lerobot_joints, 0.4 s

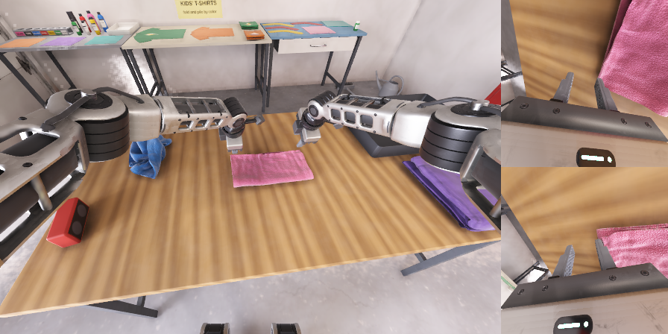R joints 80 21 -103 49 82 -48 -62, 669 -182 67, 43 6 -90, -89 -12 -43, 40. L joints 83 5 -111 51 73 -56 -24, 634 59 65, 43 6 -90, -89 -11 -44, 40. Torso joints 447. Base. Head 0 48. Camera 119 0 518, 67 0 -74, 0 -100 0
{"right_j1.pos": 79.9, "right_j2.pos": 20.6, "right_j3.pos": -103.2, "right_j4.pos": 49.0, "right_j5.pos": 81.6, "right_j6.pos": -47.6, "right_j7.pos": -62.5, "right_grip.pos": 36, "left_j1.pos": 82.8, "left_j2.pos": 4.8, "left_j3.pos": -111.3, "left_j4.pos": 51.5, "left_j5.pos": 72.8, "left_j6.pos": -55.5, "left_j7.pos": -24.0, "left_grip.pos": 37, "t1.pos": 446.7, "forward.pos": 0.0, "left.pos": 0.0, "turn_left.pos": 0.0, "pan.pos": 0.0, "tilt.pos": 48.1}

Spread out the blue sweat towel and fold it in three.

{"right_j1.pos": 82.6, "right_j2.pos": 22.3, "right_j3.pos": -102.3, "right_j4.pos": 52.4, "right_j5.pos": 81.4, "right_j6.pos": -50.5, "right_j7.pos": -61.6, "right_grip.pos": 36, "left_j1.pos": 85.7, "left_j2.pos": 6.3, "left_j3.pos": -109.7, "left_j4.pos": 54.8, "left_j5.pos": 73.4, "left_j6.pos": -58.4, "left_j7.pos": -23.9, "left_grip.pos": 37, "t1.pos": 446.7, "forward.pos": 0.0, "left.pos": 0.0, "turn_left.pos": 0.0, "pan.pos": 0.1, "tilt.pos": 48.1}
